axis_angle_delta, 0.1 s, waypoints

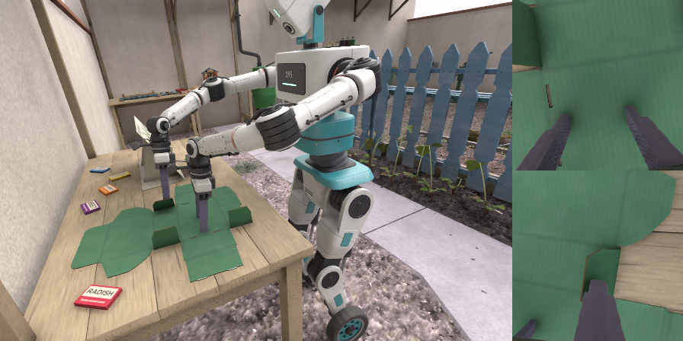R 623 -78 63, 11 15 -98, 0 -99 -15, 0. L 524 74 16, 13 0 -99, -1 -100 0, 74. Base. Camera 572 837 510, -29 -87 -40, -93 35 -8

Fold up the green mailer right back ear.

right position: -4.3 -5.9 2.0; rotation: -0.97 0.24 0.01 2.5
left position: 0.0 0.0 -2.1; rotation: 0.98 -0.21 0.05 0.7; gripper: 7.6
base: 0.0 0.0 0.0
